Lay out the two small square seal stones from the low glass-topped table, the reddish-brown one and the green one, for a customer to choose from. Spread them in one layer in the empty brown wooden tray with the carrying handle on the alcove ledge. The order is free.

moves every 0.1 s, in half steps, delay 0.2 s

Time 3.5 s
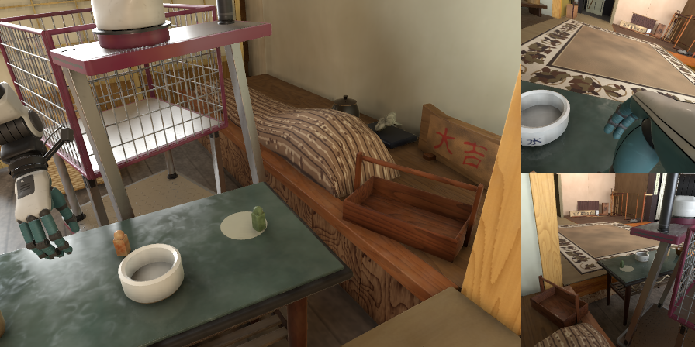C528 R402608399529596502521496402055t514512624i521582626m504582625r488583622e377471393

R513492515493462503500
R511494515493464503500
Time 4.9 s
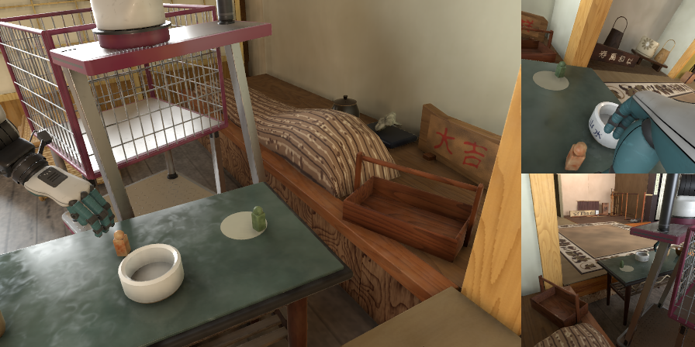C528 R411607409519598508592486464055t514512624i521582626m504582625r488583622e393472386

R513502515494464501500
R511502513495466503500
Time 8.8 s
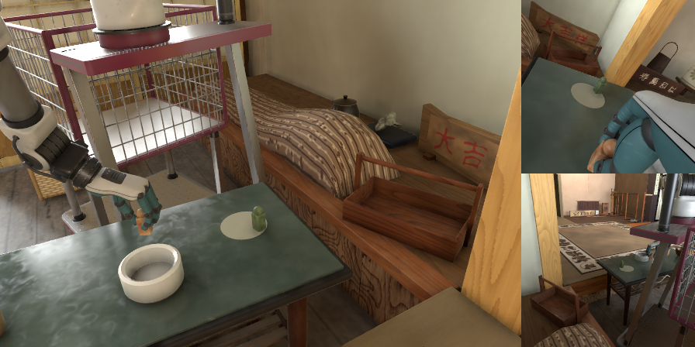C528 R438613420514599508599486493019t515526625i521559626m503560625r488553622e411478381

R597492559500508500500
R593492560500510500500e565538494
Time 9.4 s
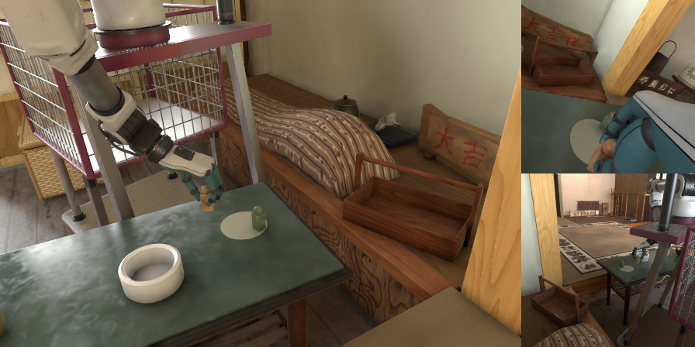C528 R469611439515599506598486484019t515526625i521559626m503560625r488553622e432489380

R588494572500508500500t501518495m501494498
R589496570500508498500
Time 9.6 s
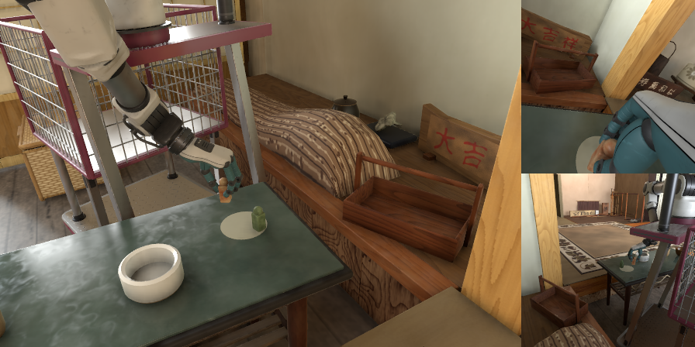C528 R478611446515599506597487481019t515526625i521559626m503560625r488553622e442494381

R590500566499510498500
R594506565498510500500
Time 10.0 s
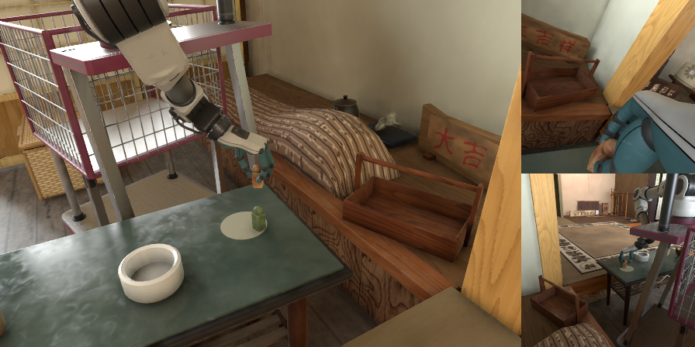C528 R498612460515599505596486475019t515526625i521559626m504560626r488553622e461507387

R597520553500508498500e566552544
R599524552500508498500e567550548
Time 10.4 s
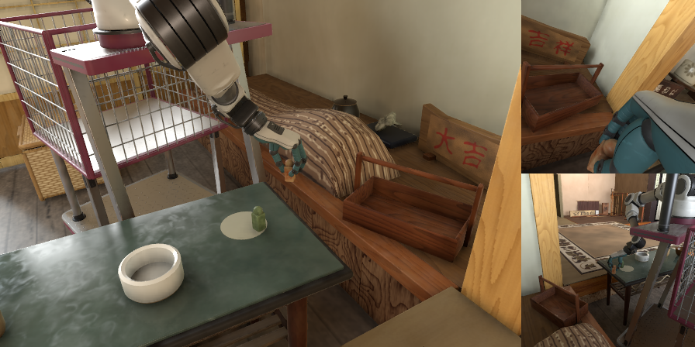C528 R519616471516599504594486469019t515526625i521559626m504560626r488553622e476517396

R597534543500508498500e563536558
R597536541499508498500e580516570
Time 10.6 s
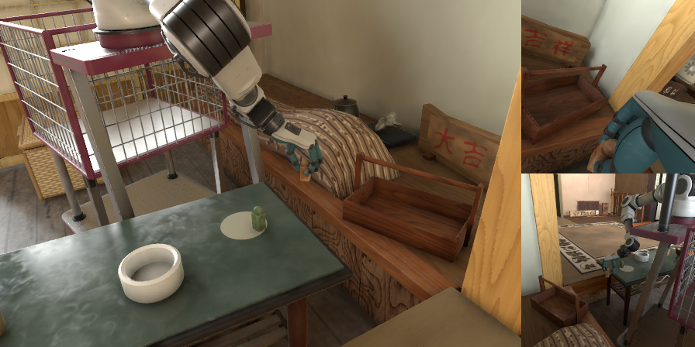C528 R529620476515599504593487466019t515526625i521559626m504560626r488553622e483521402

R596536537498510500500e581506574
R597538535500510500500e584498581
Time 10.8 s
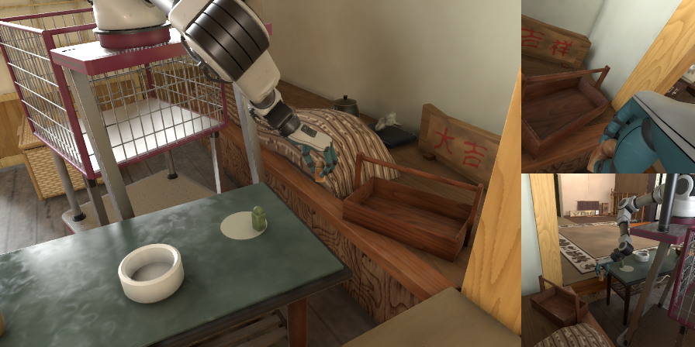C528 R540624480516599503592486463019t515526625i521559626m504560626r488553622e491524409

R593540532500508500500e570502578
R592540529500506498500e567498583
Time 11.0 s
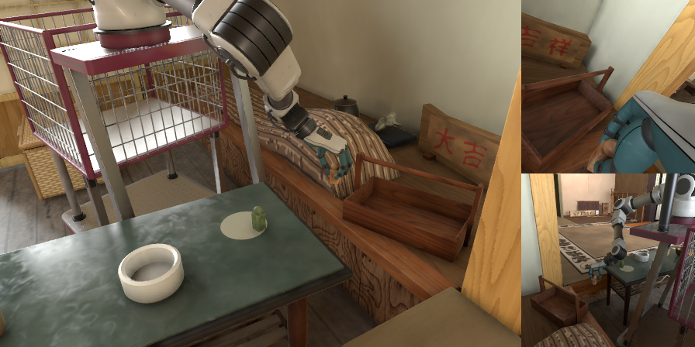C528 R550629484515599503591487460019t515526625i521559626m504560626r488553622e500524418

R579536524500506498500e551504573
R563528519498506500500
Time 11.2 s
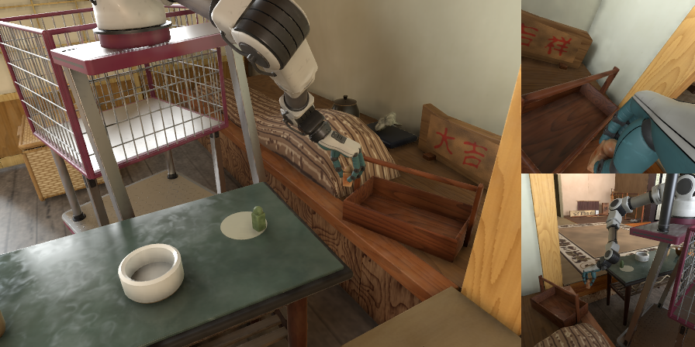C528 R560634487516599502589487457019t515526625i521559626m504560626r488553622e507524427

R542520512498504500500e525504545
R528512511500502498500e526490539
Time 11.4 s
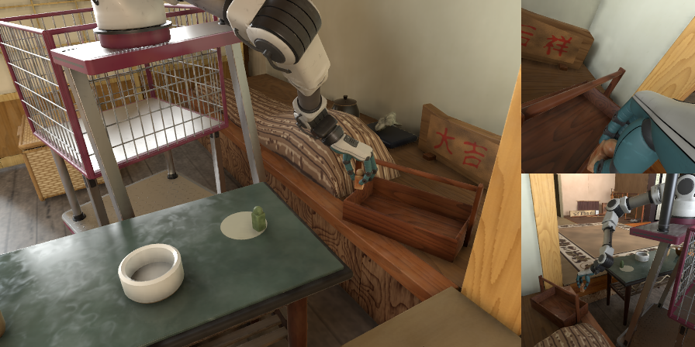C528 R568637489516599501588486455019t515526625i521559626m504560626r488553622e511525433

R515502506e517490524
R504498501
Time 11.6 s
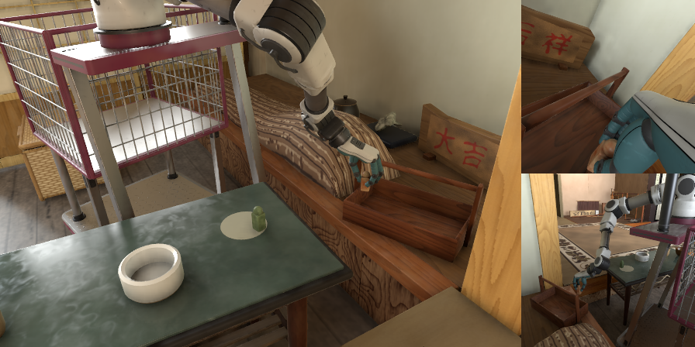C528 R571639490516599501588486455019t515526625i521559626m504560626r488553622e514524437

hold
hold
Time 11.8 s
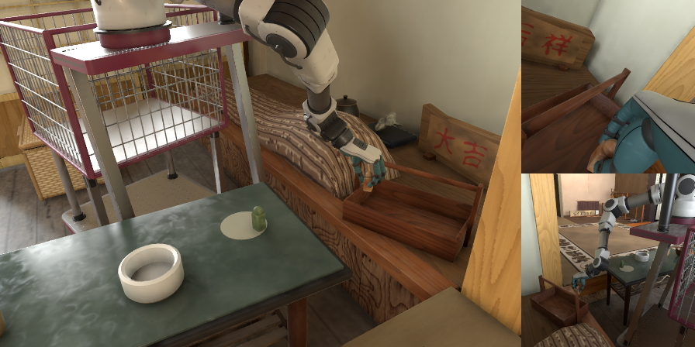C528 R572639490517599502588486454019t515526625i521559626m504560626r488553622e515524438

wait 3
R498498500
hold
hold
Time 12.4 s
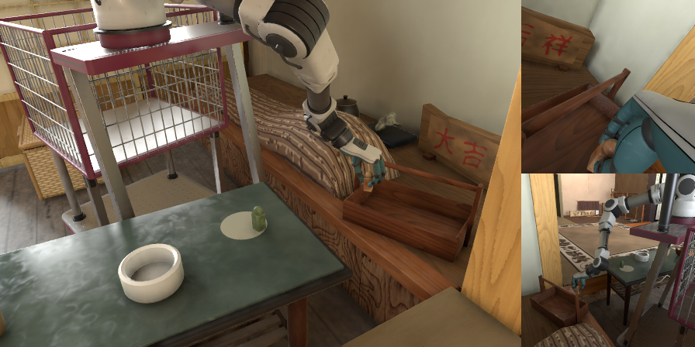C528 R571639490517599501588486455019t515526625i521559626m504560626r488553622e514524438

hold
R503512505
R508530510
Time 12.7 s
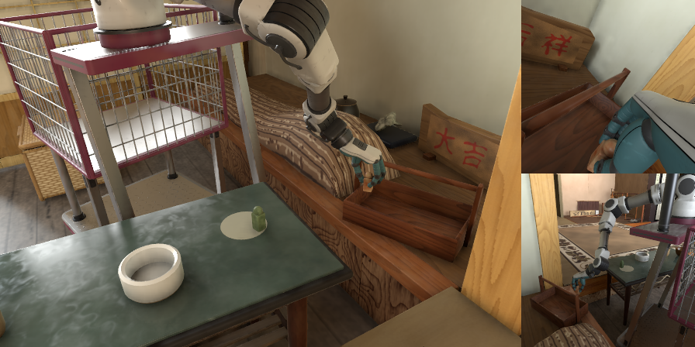C528 R571639490517599502588486455019t515526625i521559626m504560626r488553622e514524438

R513546513500502502500e514522546
R515554514e519522562
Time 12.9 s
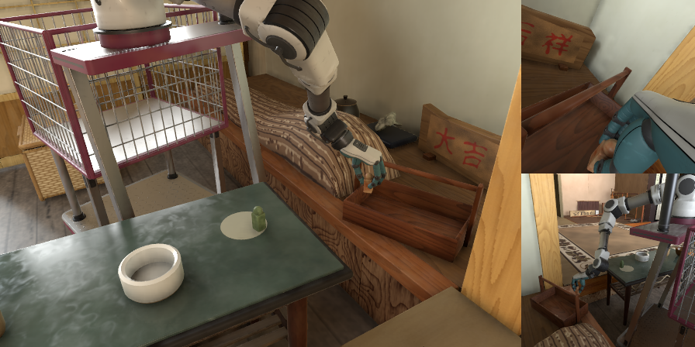C528 R572643491517599502588486455019t515526625i521559626m504560626r488553622e515526440

R517556516e519520568
R515556516e514526565
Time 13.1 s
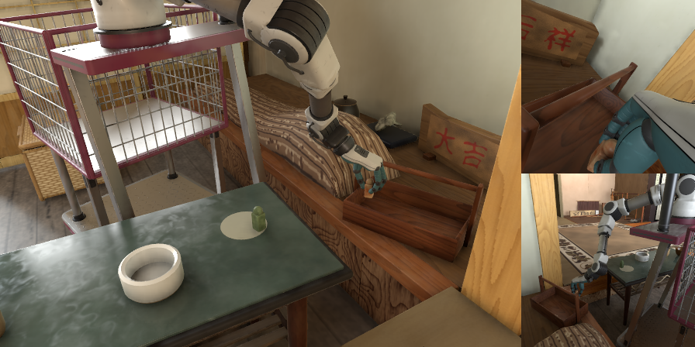C528 R574649493516599501588487454019t515526625i521559626m504560626r488553622e517528447

R511550515e509526560
R507546514e505524557
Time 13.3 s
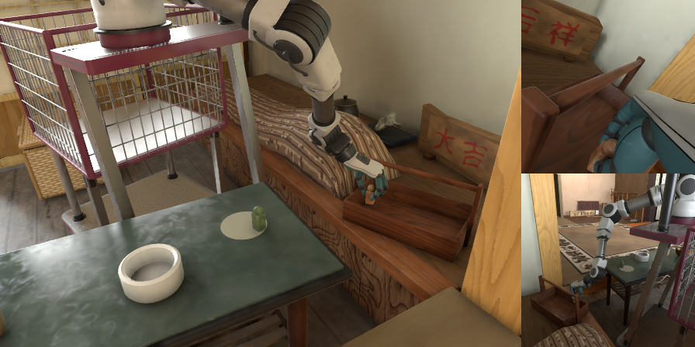C528 R576655494516599501588487454019t515526625i521559626m504560626r488553622e518531454

R506540512e505520557
R504532507e505516548
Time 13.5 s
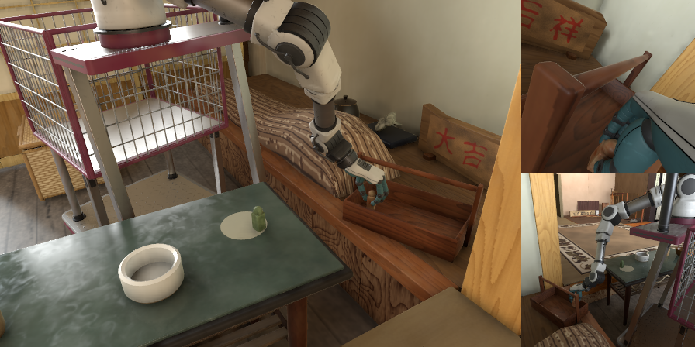C528 R577661496516599501588487454019t515526625i521559626m504560626r488553622e519534460

R501526506e500516535
R501520504
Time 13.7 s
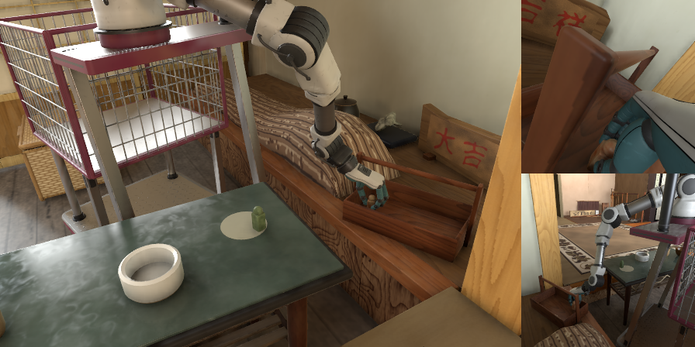C528 R577665496516599501588487454019t515526625i521559626m504560626r488553622e520535465

R501514502
R500508500e500506516
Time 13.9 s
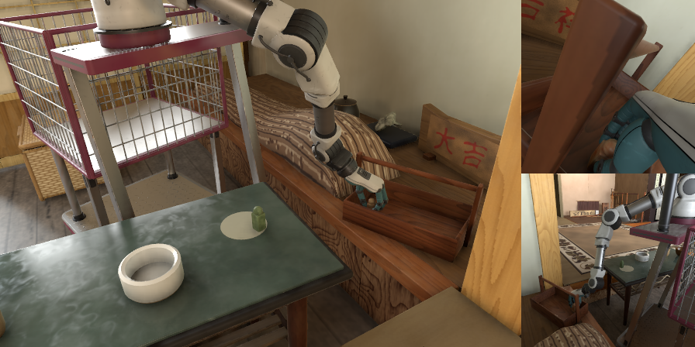C528 R578668497516599501588487454019t515526625i521559626m504560626r488553622e519537468

R498504501
hold
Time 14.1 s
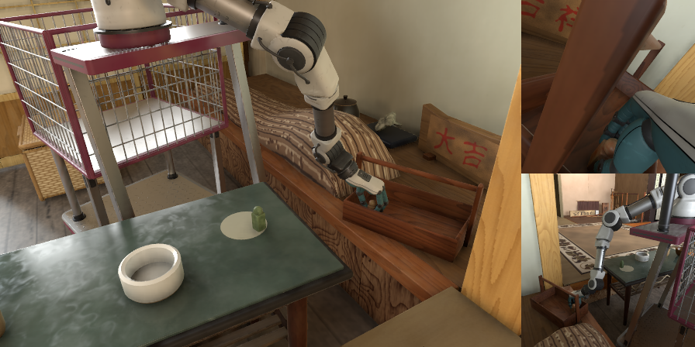C528 R578668497516599501588486454019t515526624i521559626m504560626r488553622e519538469

hold
Rt502517496m500495498
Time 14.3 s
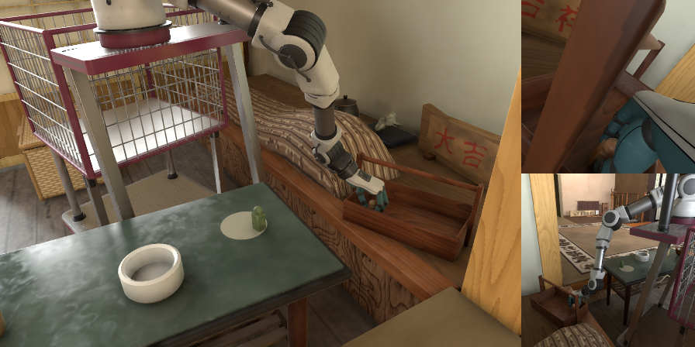C528 R578668497516599501588486454019t515526624i521560626m504560626r488553622e519537470

Rt501508498i500494498m500497499
R496502501t500499500i500501500m500501500
Rt500497500i500502500m500502500r500503500
Rt500496500i500504500m500504500r500505500
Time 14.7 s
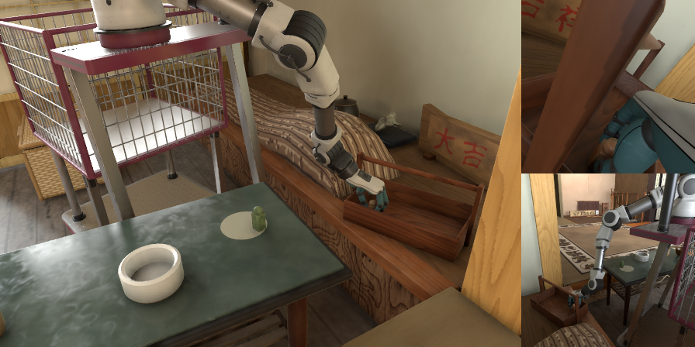C528 R578668497516599501588487454020t515526624i521560626m504561626r488553622e519537470

Rt500494500i500510500m500509500r500515500
Rt500497500r500512500
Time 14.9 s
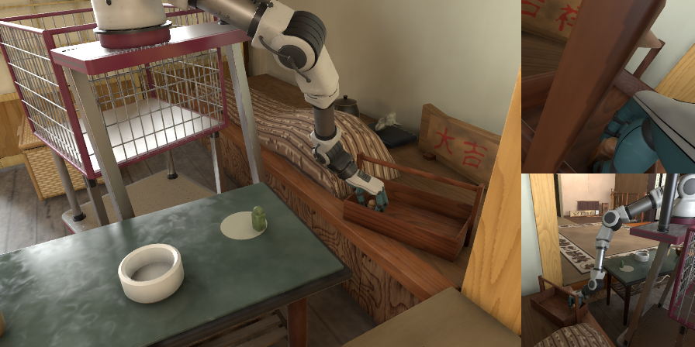C528 R578669497516599501588487454024t515523624i521562626m504563626r488555622e519538470

Rt500501500i500505500
R500494500t500499500i500505500m500505500r500509500
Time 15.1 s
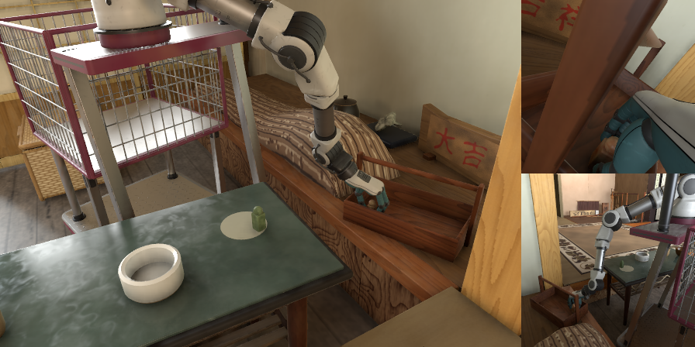C528 R578669497516599501588487454034t515520624i521569626m504569626r488565622e519538470

R499478498t500491500i500511499m500512499r500514500
R497460495r500514500
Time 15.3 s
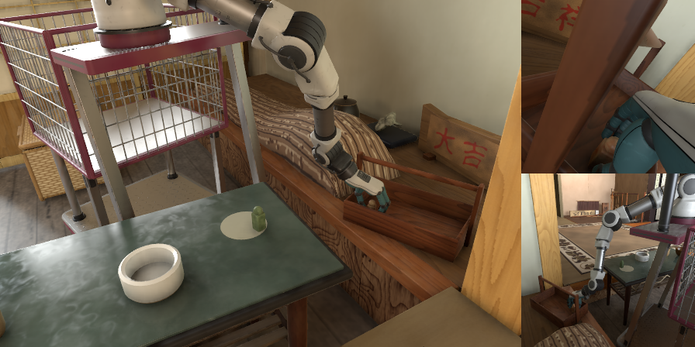C528 R578669497516599501588487454035t515521624i521571626m504571626r488568622e519538470

R494444490
R491436486i500503500m500502500
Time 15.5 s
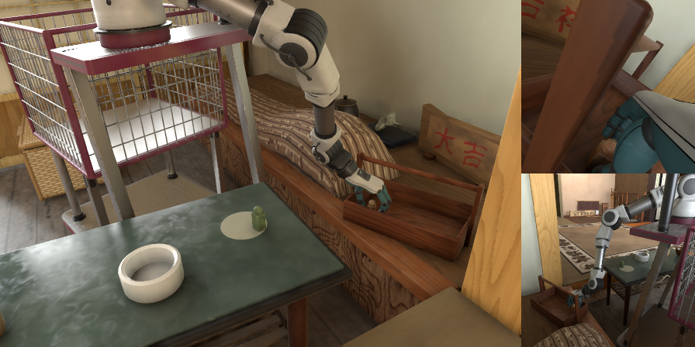C528 R577665497516599501588486454050t515514625i521579625m504580625r488579622e521534468

R489430485
R485426484
